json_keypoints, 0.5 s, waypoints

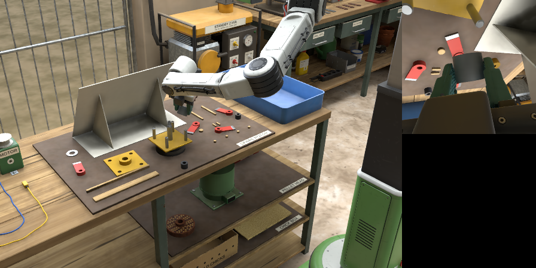R 605 317 140, 39 -26 -88, 83 52 21, 40. Base. Camera -629 1198 903, 68 -53 -50, -62 -79 -1
{"arm": {"points": [557.7, 349.0, 246.2, 579.9, 302.1, 134.0, 629.3, 332.8, 146.7]}, "base": [0.0, 0.0, 0.000]}

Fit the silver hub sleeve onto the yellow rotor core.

{"arm": {"points": [506.6, 472.1, 230.6, 560.9, 384.8, 164.2, 594.8, 418.9, 164.5]}}
